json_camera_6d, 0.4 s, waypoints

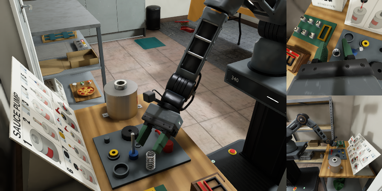R 17 131 673, -49 83 -27, -81 -31 50, 42. Camera 577, -2 -84 -54
{"arm": {"position": [0.017, 0.131, 0.673], "rotation": [-0.333, -0.464, -0.821, -0.807, -0.310, 0.503], "gripper": 0.042}}

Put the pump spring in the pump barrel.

{"arm": {"position": [0.017, 0.144, 0.682], "rotation": [-0.335, -0.463, -0.821, -0.806, -0.311, 0.504], "gripper": 0.042}}
